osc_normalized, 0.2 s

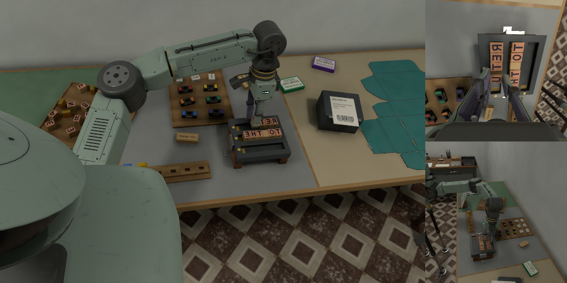R 615 -435 103, -14 -1 -99, -99 -6 14, 23. Base. Camera -33 -188 865, 59 -12 -80, -11 -99 7

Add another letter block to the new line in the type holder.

[0.006, 0.003, -0.019, 0.005, -0.020, 0.000, 0.69, 0.000, 0.000, 0.000]
